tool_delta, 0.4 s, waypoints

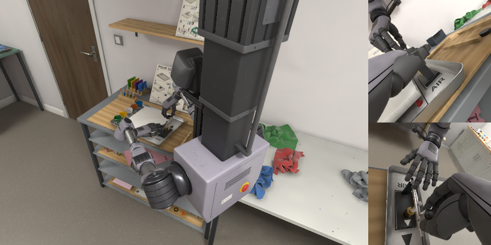R -77 900 1225, 0 100 0, -92 0 -40, 13, tips 15 33 124, 22 62 125, 5 61 125, -12 43 56, -28 40 51. L -184 992 1100, 36 89 27, -73 45 -52, 29, tips 56 -104 74, 30 -143 97, 5 -153 102, -20 -145 98, -44 -122 85. Base. Camera 1019, 1 61 79, 100 -2 0

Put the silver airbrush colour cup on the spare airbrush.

R501500503500500581487t502516495i500493498m500493497r500500500l500500500 L503507508495501497485t500500500i500500500m500527521r500500500l500500500 B501500500
